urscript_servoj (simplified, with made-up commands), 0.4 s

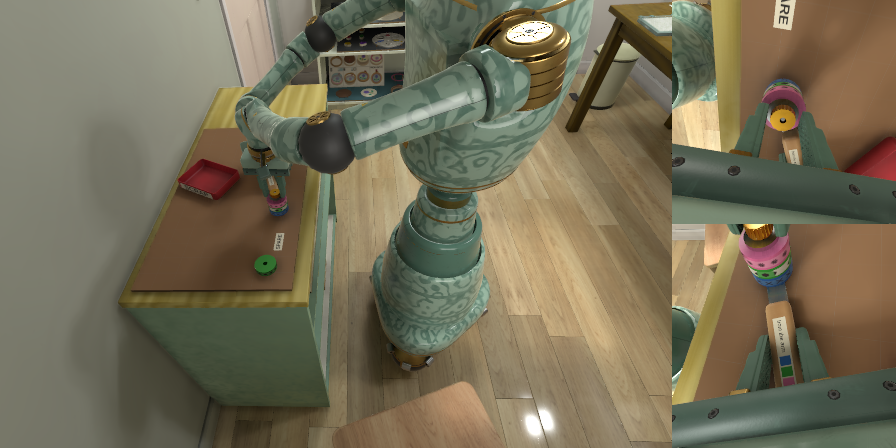R joints 64 28 -87 60 -76 64 -107, 503 -87 28, -12 69 -71, 99 16 0, 27. L joints 83 8 -103 73 107 -86 -12, 488 17 80, 0 0 -100, 97 -25 0, 34. Torso joints 375. Base. Camera 397 739 728, -6 -67 -74, -99 15 -6
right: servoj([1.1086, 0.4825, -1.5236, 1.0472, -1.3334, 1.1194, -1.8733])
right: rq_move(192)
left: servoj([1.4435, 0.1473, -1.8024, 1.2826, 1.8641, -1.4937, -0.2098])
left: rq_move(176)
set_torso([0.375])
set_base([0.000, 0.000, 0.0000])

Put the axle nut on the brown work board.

right: servoj([1.1103, 0.4864, -1.5225, 1.0538, -1.3321, 1.1211, -1.8727])
right: rq_move(255)
left: servoj([1.4003, 0.1524, -1.7300, 1.2766, 1.8368, -1.5633, -1.0926])
set_torso([0.374])
set_base([0.000, 0.000, 0.0001])
